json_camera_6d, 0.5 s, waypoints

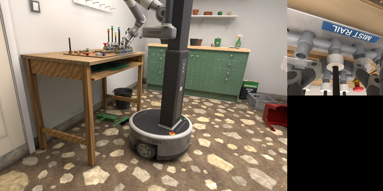R -178 -531 1765, -54 80 26, -7 27 -96, 32, tips 0 -29 176, 30 103 173, 0 27 178, -30 95 176. Base. Camera 999, 5 -95 -32
{"arm": {"position": [-0.178, -0.531, 1.765], "rotation": [0.840, 0.535, 0.091, -0.068, 0.270, -0.960], "gripper": 0.032, "thumb": [0.000, -0.029, 0.176], "index": [0.030, 0.103, 0.173], "middle": [0.000, 0.027, 0.178], "ring": [-0.030, 0.095, 0.176]}, "base": [0.000, 0.000, 0.000]}

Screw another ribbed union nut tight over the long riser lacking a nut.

{"arm": {"position": [-0.178, -0.532, 1.766], "rotation": [0.821, 0.454, 0.345, 0.240, 0.272, -0.932], "gripper": 0.041, "thumb": [0.000, -0.033, 0.176], "index": [0.030, 0.099, 0.175], "middle": [0.000, 0.031, 0.178], "ring": [-0.030, 0.095, 0.176]}, "base": [0.000, 0.000, 0.000]}
